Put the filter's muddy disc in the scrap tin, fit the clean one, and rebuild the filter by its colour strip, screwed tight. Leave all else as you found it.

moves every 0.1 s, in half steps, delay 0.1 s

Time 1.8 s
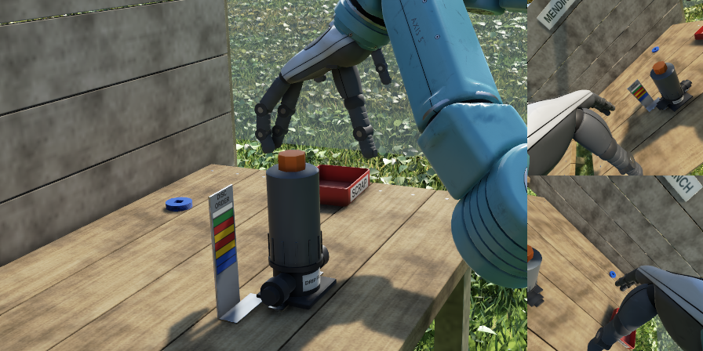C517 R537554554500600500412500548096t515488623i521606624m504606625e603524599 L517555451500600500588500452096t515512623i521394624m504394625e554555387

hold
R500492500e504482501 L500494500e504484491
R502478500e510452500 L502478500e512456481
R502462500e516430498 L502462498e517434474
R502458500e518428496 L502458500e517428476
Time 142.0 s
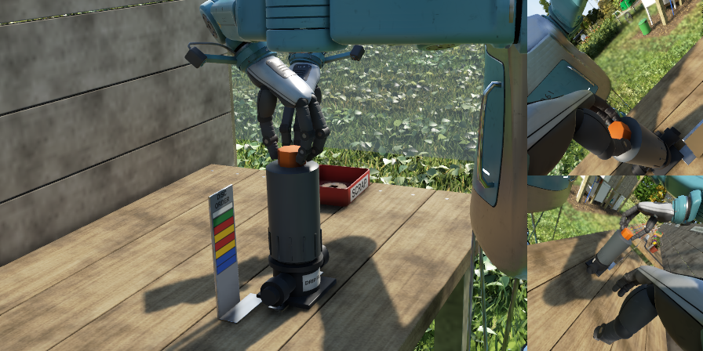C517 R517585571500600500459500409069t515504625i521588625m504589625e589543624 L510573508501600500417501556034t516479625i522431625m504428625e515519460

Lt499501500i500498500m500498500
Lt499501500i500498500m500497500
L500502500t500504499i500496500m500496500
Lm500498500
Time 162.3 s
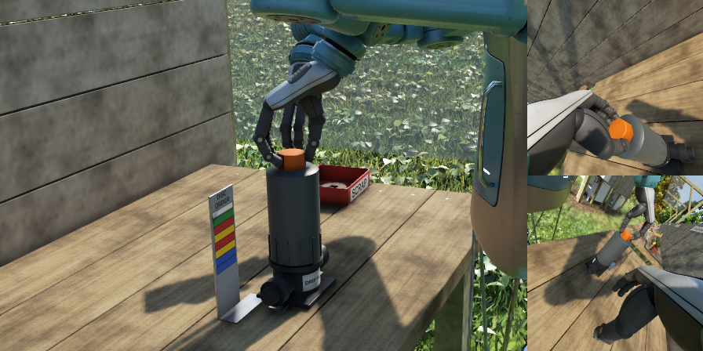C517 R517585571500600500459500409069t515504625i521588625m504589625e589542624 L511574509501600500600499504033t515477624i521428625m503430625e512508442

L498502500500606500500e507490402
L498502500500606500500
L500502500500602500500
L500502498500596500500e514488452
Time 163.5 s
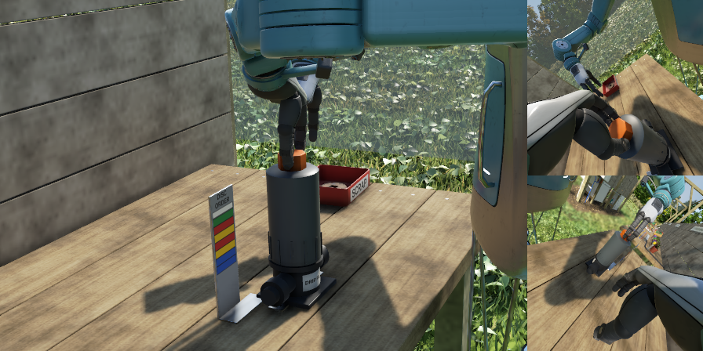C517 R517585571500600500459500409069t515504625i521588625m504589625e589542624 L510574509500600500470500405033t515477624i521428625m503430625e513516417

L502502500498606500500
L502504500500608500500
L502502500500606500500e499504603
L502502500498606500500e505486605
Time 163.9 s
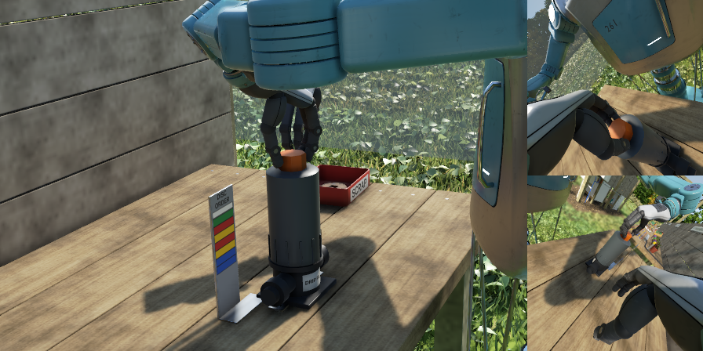C517 R517585571500600500459500409069t515504625i521588625m504589625e589542624 L510574509501600500414501449033t515477624i521428625m503430625e511523433

L502502500498608502500t503463485
L502502500498606502500e517488595
L502502498498590502500
L501502496497572503500t497462485m502510496
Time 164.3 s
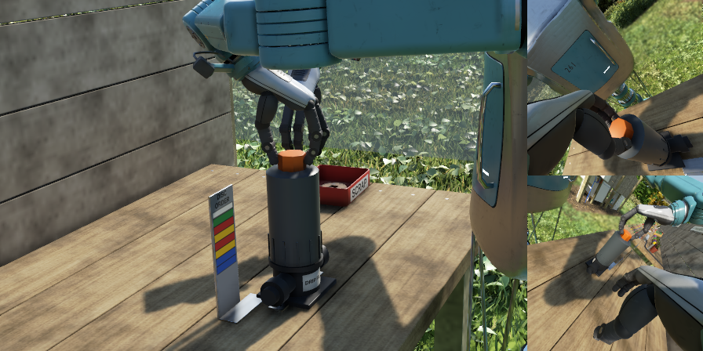C517 R517585571500600500459500409069t515504625i521588625m504589625e589542624 L510574509501600501402500522032t519477624i520428625m503431625e513521454

L499502494497564503500
L499500496498560500500e511488532
L499500496498540500500t490463485i501526491m502509497
L500502498498518502500
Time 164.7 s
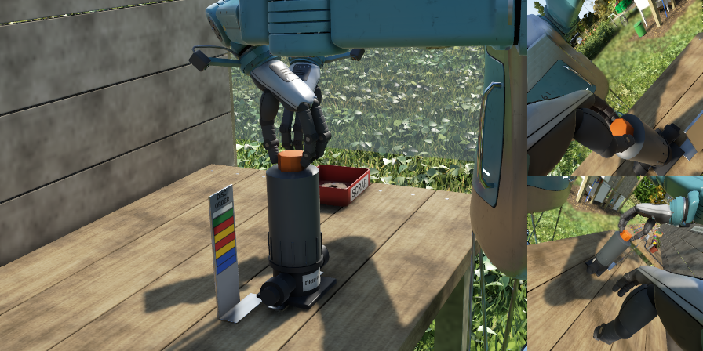C517 R517585571500600500459500409069t515504625i521588625m504589625e589542624 L510574509501600500422500563031t525476624i520429625m503431624e516520462

Lt487463485
hold
Lt486463485i500524492
Lt495479494i500514496m501506498
Lt499498500i500501500m500501500
Lt500501500i500499500m500499500
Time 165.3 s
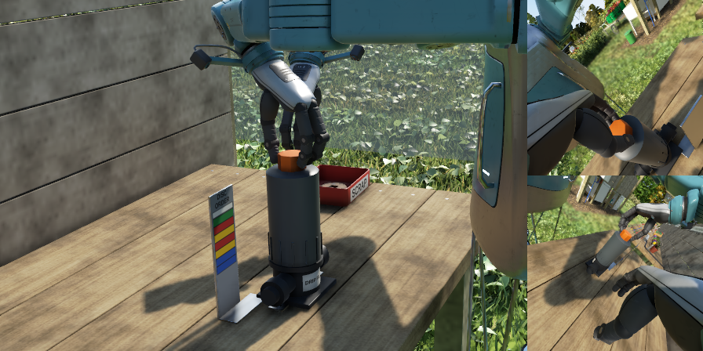C517 R517585571500600500459500409069t515504625i521588625m504589625e589542624 L510574509501600500426500568031t524476624i520430625m504431624e516519463

Lt499501500i500498500m500498500
Lt498501500i500498500m500498500
Lt499502500i500498500m500497500
Lt499504500i500497500m500496500
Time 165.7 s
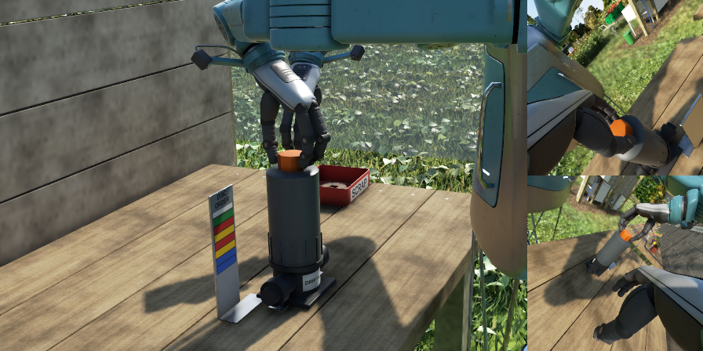C517 R517585571500600500459500409069t515504625i521588625m504589625e589542624 L510574509501600500427500569036t526478624i520427625m503429625e516519463

Lm500497500
L500490500500498500500t496507500i500495500m500495500
L500470500500490500500t494506500i500495500m500495500
L499454496500482500500t493505500i501495500m501495500
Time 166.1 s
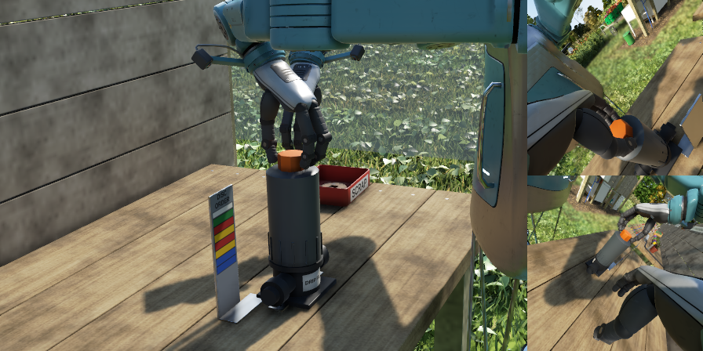C517 R517585571500600500459500409069t515504625i521588625m504589625e589542624 L510574509500600500427500569043t525483624i520424625m503425625e516519463

L498446484500474500500t494508500i501491500m501491500e491468469
L498450464500466500500t496512500i501487500m501487500e485460444
L496462437500456500500t497510500i500490500e480458412
L495472415500450500500e482468383
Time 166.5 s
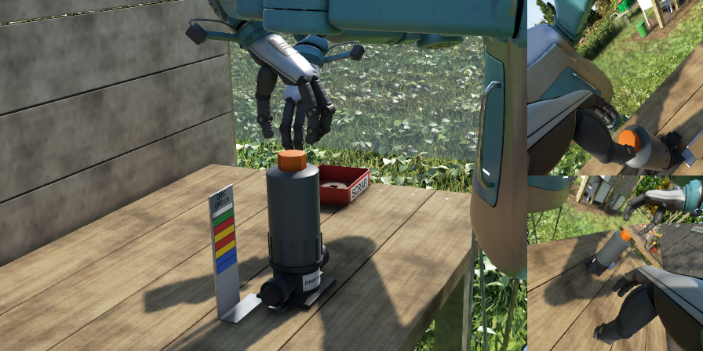C517 R517585571500600500459500409069t515504625i521588625m504589625e589542624 L510564505500600500416500555062t517492624i521414625m504415625e514513457

L494476403500446500500e489482367
L497478404500446500500e500486371
L499482412500452498500e509490385
L498484429500462498500
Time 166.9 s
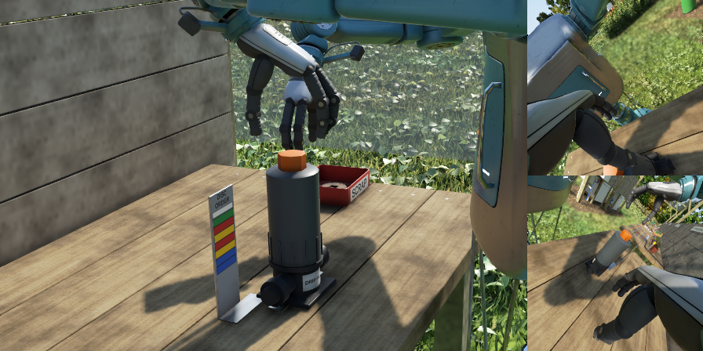C517 R517585571500600500459500409069t515504625i521588625m504589625e589542624 L509558487499600500402499520074t516498624i521409625m504408625e512508431

L497490451500474498500
L498494474500484498500
L500498490
hold
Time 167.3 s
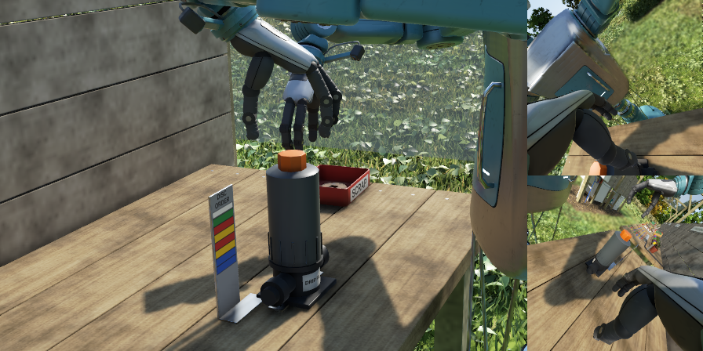C517 R517585571500600500459500409069t515504625i521588625m504589625e589542624 L509556475500600500400500499074t515498624i521409625m504408625e514507416

hold
hold
hold
hold
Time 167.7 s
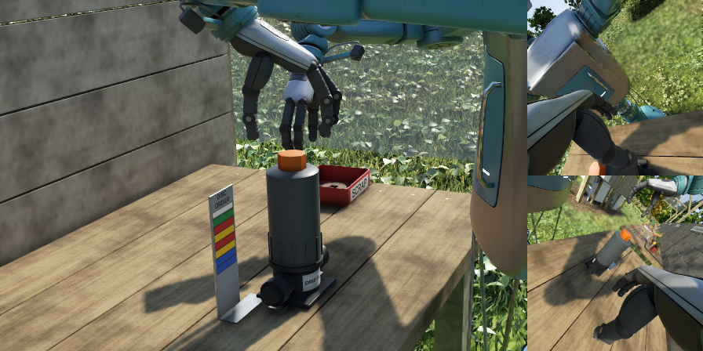C517 R517585571500600500459500409069t515504625i521588625m504589625e589542624 L509556475500600500400500498074t515498624i521409625m504408625e515507416

hold
hold
hold
hold
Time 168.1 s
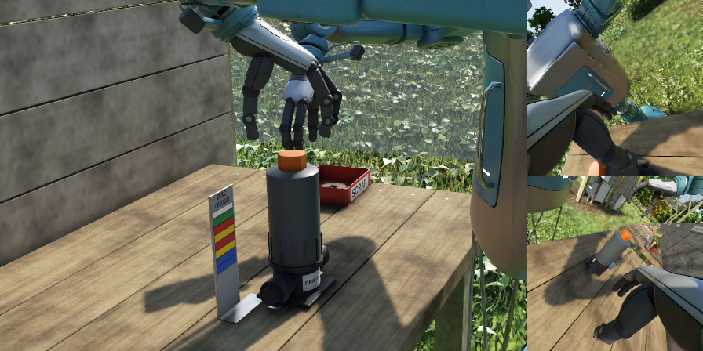C517 R517585571500600500459500409069t515504625i521588625m504589625e589542624 L509556475500600500400500498074t515498624i521409625m504408625e515507416

done
